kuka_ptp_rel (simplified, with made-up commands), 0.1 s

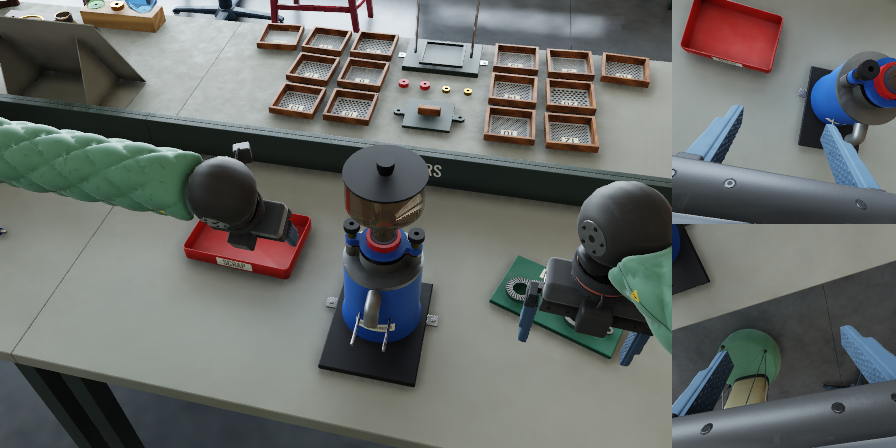R joints 145 72 -124 117 -68 100 -137, 594 -443 349, 0 0 -100, 0 -100 0, 110. L joints 116 33 -99 119 -97 84 -91, 698 18 301, 48 3 -88, 4 -100 -1, 80. Torso joints 505. Base. Camera 102 -318 1016, 65 24 -72, 31 -95 -4

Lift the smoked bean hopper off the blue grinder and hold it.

L: PTP_REL {A1 0.06, A2 -2.74, A3 -0.56, A4 0.53, A5 -3.11, A6 0.60, A7 4.05}
